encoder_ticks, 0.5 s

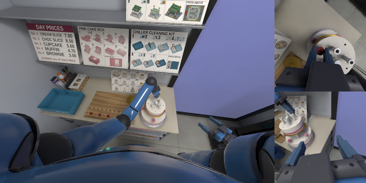R joints 78 -1 107 70 -111 -80, 331 -464 292, 81 42 -41, 46 -89 1, 94. L joints -32 30 81 11 -94 -32, 551 -133 259, 14 -32 -94, -92 -40 0, 23. Torso joints 845. Base. Camera 102 6 940, 58 4 -82, 7 -100 0
2941,2042,3269,2847,790,1133,94,1680,2384,2971,2175,983,1685,23,845,0,0,2048

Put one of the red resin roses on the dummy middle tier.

2940,2042,3270,2847,790,1133,94,1681,2381,2960,2175,997,1682,0,845,0,0,2048
